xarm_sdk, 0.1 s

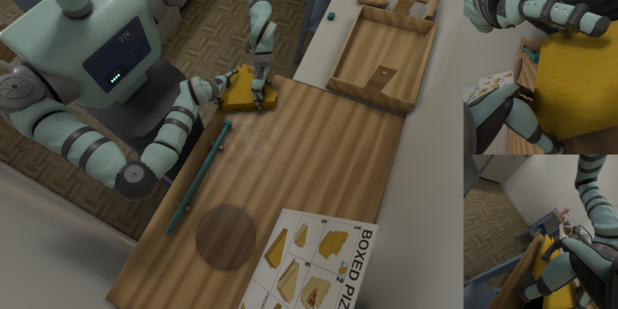R 298 179 846, 14 19 -97, -17 97 16, 70, tips 22 13 91, 14 63 89, 4 129 85. L 421 245 846, 39 7 -92, -18 98 0, 57, tips 12 10 102, 13 -84 105, 6 -36 62. Base. Camera 661 -183 1548, -27 25 -93, 80 59 -8
right.set_servo_cartesian([298.5, 179.1, 846.5, 170.4, 9.5, -171.8])
right.set_gripper_position(741)
right.move_thumb(22.2, 12.7, 90.8)
right.move_index(14.1, 62.5, 89.2)
right.move_middle(3.6, 128.7, 85.2)
left.set_servo_cartesian([420.9, 245.4, 845.6, -179.9, 23.5, -169.7])
left.set_gripper_position(605)
left.move_thumb(11.9, 10.0, 102.0)
left.move_index(13.0, -83.6, 104.8)
left.move_middle(5.6, -36.4, 61.8)
base.move(0.0, 0.0, 0.0)

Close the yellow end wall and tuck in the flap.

right.set_servo_cartesian([304.0, 180.1, 845.1, 168.9, 9.8, -166.1])
right.set_gripper_position(714)
right.move_thumb(13.8, 15.1, 90.5)
right.move_index(14.0, 62.7, 90.9)
right.move_middle(3.6, 128.8, 85.1)
left.set_servo_cartesian([419.0, 244.5, 839.1, -179.5, 23.6, -170.0])
left.set_gripper_position(443)
left.move_thumb(17.2, 4.2, 103.3)
left.move_index(16.6, -73.8, 107.0)
left.move_middle(5.6, -37.2, 61.2)
base.move(0.0, 0.1, 0.0)
